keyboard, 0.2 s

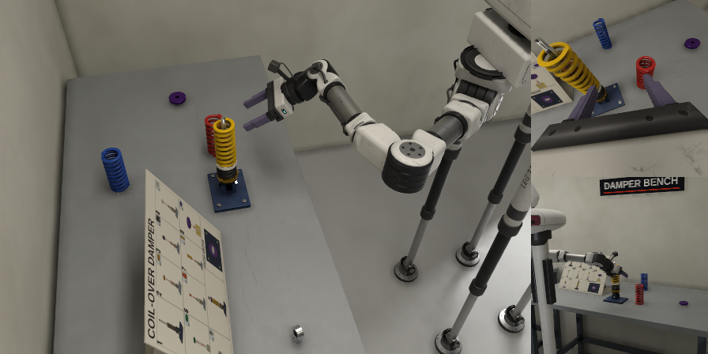R -46 955 1114, -84 55 -2, -2 0 100, 80. Base. Camera 1937, 0 73 68, 100 0 0

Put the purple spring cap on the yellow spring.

> a22 f10 w39 e2
